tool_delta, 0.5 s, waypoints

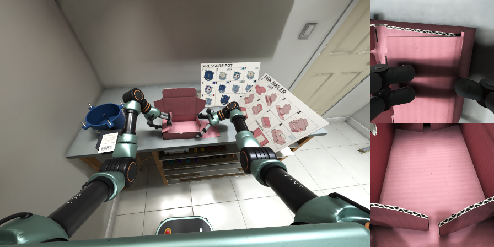R 72 588 506, -84 55 -2, -3 0 100, 126, tips 0 -80 142, 12 78 143, -12 77 145. L -115 543 469, 51 86 2, -86 52 -4, 37, tips 0 30 130, 12 -24 130, -12 -24 130. Base. Head -3 48. Camera 1421, 0 75 67, 100 0 0

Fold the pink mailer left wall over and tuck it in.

R500501502500500501500t500525508i500480507m500475507 L500515526485500500510t500501500i500491501m500491500 B500500500
